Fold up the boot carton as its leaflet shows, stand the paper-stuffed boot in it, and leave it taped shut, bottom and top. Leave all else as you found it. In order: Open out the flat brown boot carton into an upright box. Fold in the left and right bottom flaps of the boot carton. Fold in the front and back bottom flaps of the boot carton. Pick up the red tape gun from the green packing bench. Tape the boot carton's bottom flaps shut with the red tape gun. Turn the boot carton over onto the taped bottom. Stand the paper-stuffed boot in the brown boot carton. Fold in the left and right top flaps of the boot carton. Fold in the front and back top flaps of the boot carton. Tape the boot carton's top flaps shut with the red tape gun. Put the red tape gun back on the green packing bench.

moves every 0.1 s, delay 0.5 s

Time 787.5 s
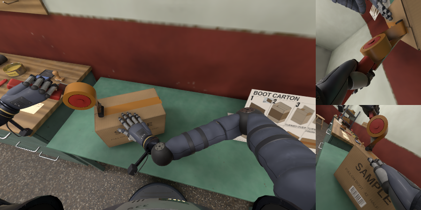C552 R468637312473591532441458569033t557603574i527645594m504656599r483646594l460623584e573590303 L395576340508499600403524508000t538432605i521457582m506470581r493474575l482473572e367584216 E500552

Rt499500500i501492508m502491510r500497504l500498503 Lt500493495e502503500
R501508498r500498502l500498502
Rm502491509r500497503l500499501
Rt501500500i500493508m502491509 Li500501497
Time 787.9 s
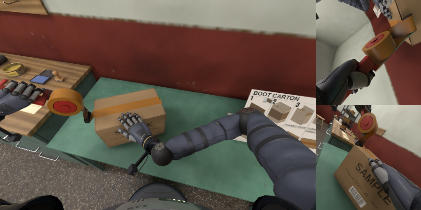C552 R468636312473591532441458569032t556604574i527645595m504655600r483646595l460623585e573590303 L382578336508495600406534509000t538432604i521457581m506470581r492474575l482472573e370588214 E500552

Rr500498502 L500499500500500498500i500501496
Rm502491509r500498503
L500499500
Ri501493507m502491510
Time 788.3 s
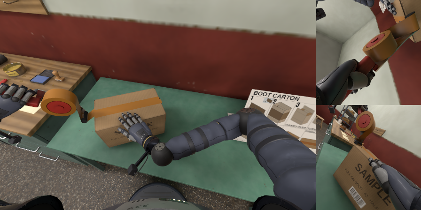C552 R468636312473590533442457569030t554604574i527644596m504654601r483645596l460622586e573591303 L378578335506491599409540509000t539432604i521457581m506470581r492474575l482472573e371590215 E500552

Rr500497504l500499500
Rl500499500 L500499500
Rl501500500 L500500500499500498500
Rm502492509l500499502 L496507499501500494500
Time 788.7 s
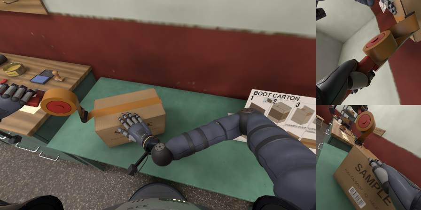C552 R468636312472590533442457569030t556604574i527644597m504654601r482645596l460622586e573591303 L378578335506491599409540510000t539432604i521458581m506470581r492474575l482472573e371591215 E500552

Ri501493507r500496503l500499502 L491516497502500489500
Rm502492508l500501500 L489522497503499486500
Rm502490510r500497503l500501499 L489522497504499486500
Rm502491509r500496504 L490522497504499486500
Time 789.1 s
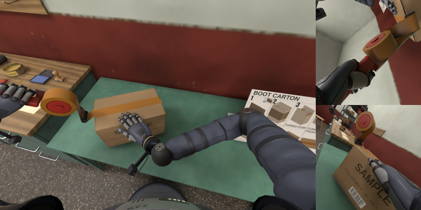C552 R468636312472590533442457569030t556604574i527644597m504654602r482645597l460622586e573591303 L377578335506491599409540510000t539432604i521458581m506470581r492474575l482472573e371591215 E500552

Rm502491508r500497503 L489521497503499486500
Rr500497504 L489522497503499486500
Rm502490509r500496505 L489522498503500486500
L491521498503500486500
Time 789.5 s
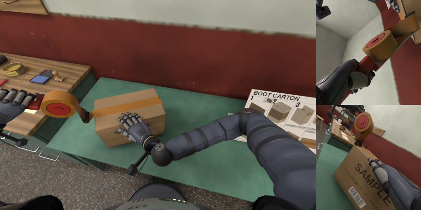C552 R468636312472590533442457569030t556604574i527643597m504654602r482645597l460622586e573591303 L374584334504487599415551511000t539433604i521458581m506470581r492474575l482472573e375596216 E500552

Rm502489510r500496504 L493519498503499487500
L499514500502499491500
Rm502489510 L506506502
Ri500493507 L509497503
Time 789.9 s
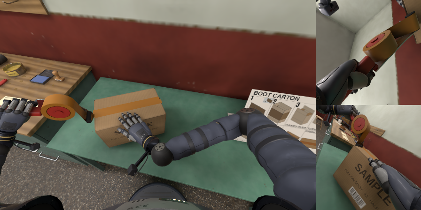C552 R468636312472590533442457569030t556604574i527644597m504654601r482645597l460623585e573591303 L369593333500481598425565513000t539433604i521458581m506470581r492474575l482472573e381605219 E500552

Rm502490510 L509492502
L506498502
L504508501
Rm502489511r500497504 L502515501
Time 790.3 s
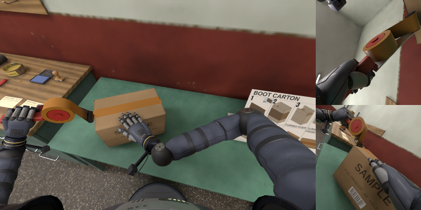C552 R468636312472590533442457569029t556604574i527643597m504653601r482645597l460623585e573591303 L367601332496476597437576516000t539433604i521458581m506470581r492474575l482472573e386611223 E500552

L501515501
L501515501
L502513501499500499500
Rm503490511 L508495503497500508500
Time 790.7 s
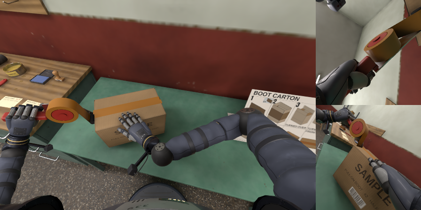C552 R468636312472590533442457569029t556604574i527643597m504653601r482645597l460623585e573591303 L370600333496476597437576516000t539432604i521458580m506470581r492474575l482472573e387612222 E500552

L515474505494499519500
Ri501494507r500497503 L519462505492499526500
Rm502491510 L520462505491500527500
Rm502491509 L518458505491501525500
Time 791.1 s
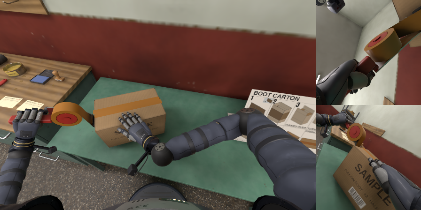C552 R468636312472590533442457569029t556604574i527643597m504653602r482645598l460623585e573591303 L370607333497476597436576516000t539432604i521458580m506470581r492474575l482472573e389613224 E500552

L517455505492501523500
Ri501494506 L516451505493500522500
Ri501494507 L515448504494500520500
Ri501494506 L516447505495501515500
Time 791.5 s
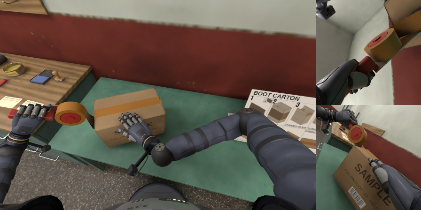C552 R468636312472590533442457569029t556604574i527643597m505654602r482645598l460623585e573591303 L376600335501483599419558511000t539432604i521458580m506470581r492474575l482472573e382606219 E500552

Ri501495506 L517448505496501510500
Ri501494506m502490510 L519449506498500506500
L519449506499500504500e491479512
L519449506499500503500e492484516
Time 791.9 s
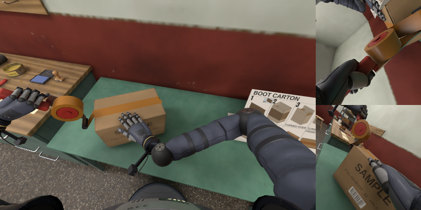C552 R468636312472590533442457569030t556604574i527644597m505654602r482645597l460623585e573591303 L383582337505495600403525506000t539432604i521458580m506470581r492474575l482472573e370587214 E500552

Ri501495505r500496504 L518451505499500502500e493485519
Ri501494506 L512468504e495488512
L504487502
Ri500494506 L500499500
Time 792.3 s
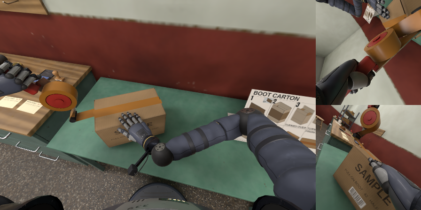C552 R468636312472590533442457569030t556604574i527644597m505654602r482645597l460623585e573591303 L391560339506502600400507506000t539432604i521458580m506470581r492474575l482472573e362571215 E500552

hold
Rm502490510 L499501500500500498500
L493512504503500490500
L488525508506501480500
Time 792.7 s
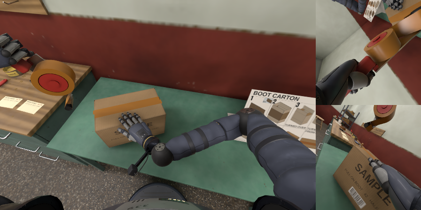C552 R468636312472590533442457569029t556604574i527643597m505654602r482645597l460623585e573591303 L398541341506503600400503506000t539432604i521458580m506470581r492474575l482472573e359564222 E500552

L497529513508501476500
Rr500496505 L513526516507501479500
L527517516504501486500
Rm502489509 L534509513502501493500
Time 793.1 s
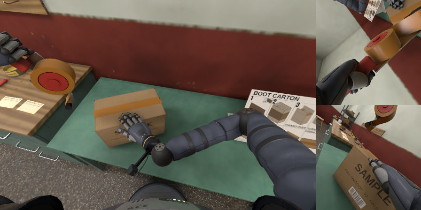C552 R468636312472590533442457569029t556604574i527643597m504654602r482645597l460623585e573591303 L398541341506502600400504506000t539432604i521458580m506470581r492474575l482472573e360565222 E500552

L538503512
Rr500497504 L541502512
Rm502491509 L546500513499500501500
Rm502492509r500498503 L551500514498500503500
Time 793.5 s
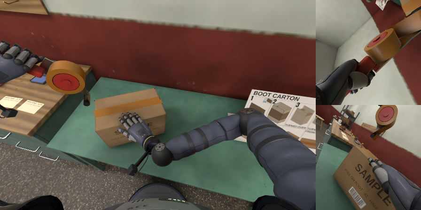C552 R468636312472590533442457569029t556604574i526643597m504654602r482645597l460623585e574591303 L398552346506490599406531509000t539432604i521458580m506470581r492474575l482472573e364579224 E500552

Rr500497504 L554498515498500503500
Rm502490510r500496504 L554497514498501504500
Rm501489511r500497503 L552497513498501505500
L550497512498501505500
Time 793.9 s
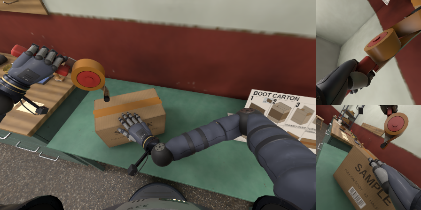C552 R468636312472590533442457569029t556604574i527643597m504653601r482645598l460623585e573591303 L413554351506488599408537511000t539432604i521458580m506470581r492474575l482472573e365585233 E500552

L550496512498501506500e508485547
L552495512497501507500e514486550
L556495512496501509500e520483554
Rr500496503 L560494512496500511500
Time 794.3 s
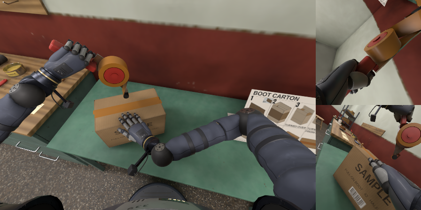C552 R468636312472590533442457569029t556604574i527643597m505653601r482645597l460623585e573591303 L436555358507490599406531510000t539432604i521458580m506470581r492474575l482472573e365583249 E500552

L562493511495500513500
L561492511495501514500
Rr500497503 L560491510494501515500
Rr500498503 L559491510494500515500
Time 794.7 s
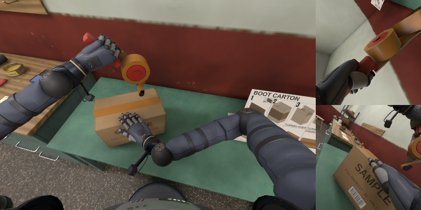C552 R468636312472590533442457569029t556604574i527643597m504653602r482645597l460623585e573591303 L457554363508493599403522509000t539432604i521458580m506470581r492474575l482472573e369577269 E500552

L559490509494500515500
Ri501494507 L559490509494501516500
Rr501496504 L546491507495501512500
L522494503497500505500
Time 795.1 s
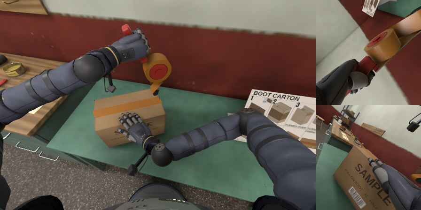C552 R468636312472590533442457569029t556604574i527643597m504653602r482644597l460623585e573591303 L483552368508500600400503508000t539432604i521458580m506470581r492474575l482472573e383567293 E500552

Ri501494506m501489511 L504497501499500500500
Rr500495505
Ri500495506r500495506
Ri500494506
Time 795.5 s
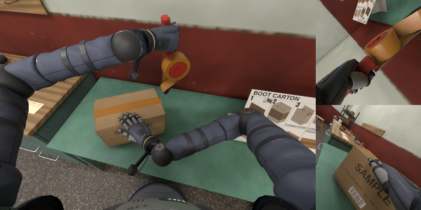C552 R468636312472590533442457569029t556604574i527644597m504653602r482645597l460623585e573591303 L508550372507509599403478509000t539432604i521458580m506470581r492474575l482472573e406550311 E500552

Ri501495506 L500499500499500500500
Ri500493507r500496504 L500499500
Ri500494506m501490511
Ri500492507
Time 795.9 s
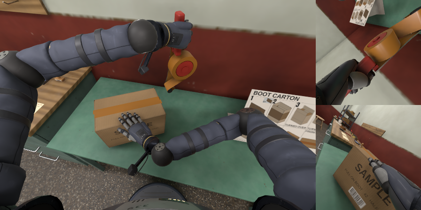C552 R468636312472590533442457569029t556604574i527643597m504653602r482644597l460623585e573591303 L514549373507511599404473510000t539432604i521458580m506470581r493474575l482472573e412546313 E500552

Ri501495505r500497504
Rm501488512
L502502501499500501500
L512517504496501508500
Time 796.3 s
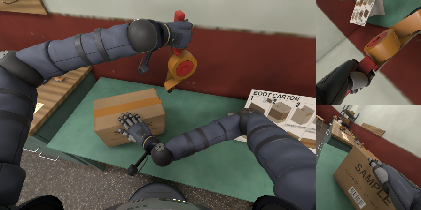C552 R468636312472590533442457569029t556604574i527644597m505653602r482645598l460623585e573591303 L514549373507511599404473510000t539432604i521458580m506470581r493474575l482472573e412546313 E500552

Rm501487512r500498503 L522533507494501515500
L523542507494500515500
Rm501488511 L516544505495500511500
Rm501490510 L509544503497500506500e514514504
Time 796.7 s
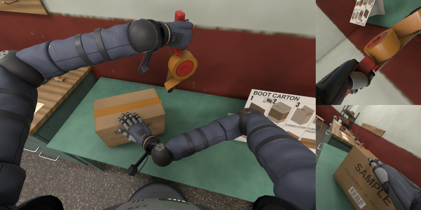C552 R468636312472590533442457569029t556604574i527643597m504654602r482645598l460623585e573591303 L514549373507511599404473510000t539432604i521458580m506470581r493474575l482472573e412546313 E500552

Ri500495505r500497503 L504543501498500504500e510518502
L502539499498501503500e506517501
Rr501498502 L498533499498501502500
L491519498
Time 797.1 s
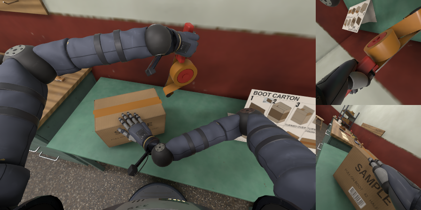C552 R468636312472590533442457569029t556604574i527643597m504653602r482645598l460623585e573591303 L522561375505518598410458512000t539432604i521458580m506470581r493474575l482472573e421545316 E500552

Rr500497503 L484507496
L480501494
Rr500496503 L479500494499500501500
L479500495
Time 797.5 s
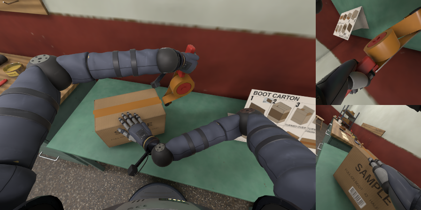C552 R468636312472590533442457569030t556604574i527644596m504654602r482645597l460623585e573591303 L525579376504521598414451513000t539432604i521458580m506470581r493474575l482472573e426551317 E500552

Ri500494506m501489510 L480501495
Rr500495504 L487500496
Rr500496504 L494500498
Ri500494507r500496505
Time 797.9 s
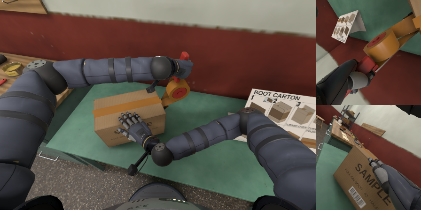C552 R468635312472590533442457569030t556604574i527644596m504654602r482645597l460623585e573590303 L519584374504521598414451514000t539432604i521458580m506470581r493474575l482473573e421554316 E500552

Rm501488511 L498500500t499493494
Rr501496505 L499500500498500503500
Ri500494506m500488512 L503502501497500507500
Rm500489511r501496505 L509504503495500511500
